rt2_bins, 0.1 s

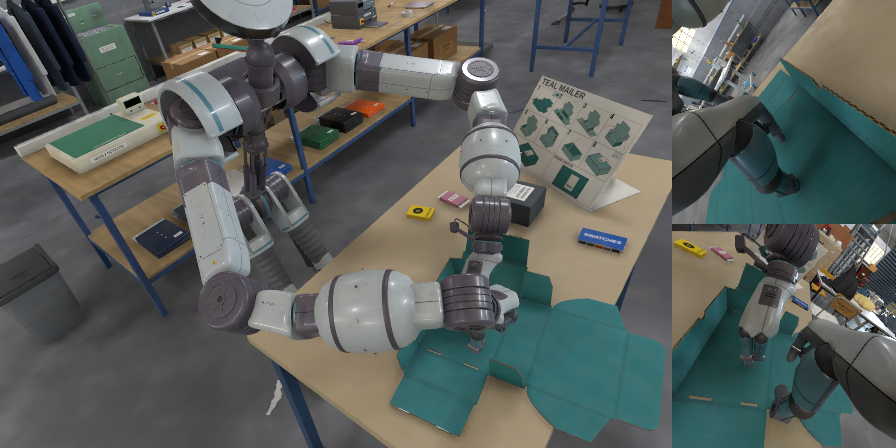R 802 -96 893, 1 3 -100, 11 99 3, 30, tips 24 24 134, 24 93 136, 8 54 93. L 740 -23 823, 26 1 -97, -8 100 -1, 45, tips 20 -7 153, 22 -91 153, 9 -54 90. Base. Camera 1049 -662 1673, -61 52 -60, 73 67 -17

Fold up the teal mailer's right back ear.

0 111 119 129 127 128 112 183 128 127 130 128 129 130 128 128 128 128 128 128 128 128 128 151 128 128 128 128 128 128 128 128 129 128 128 128
